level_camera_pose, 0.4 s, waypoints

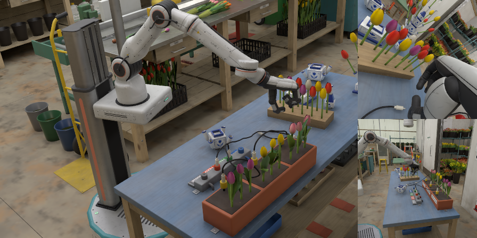R 378 872 1611, 22 97 -12, 93 -18 31, 7, tips 24 45 153, 26 85 155, 9 61 103, -14 57 92, -30 56 83. Base. Camera 997, -5 47 88, 99 11 0
R594718653522597488593482531007t500500500i500500500m500500500r500500500l500500500 B500500500

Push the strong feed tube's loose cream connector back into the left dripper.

R600719650523597487596476488010t499498502i499504502m500500503r500500501l501500502
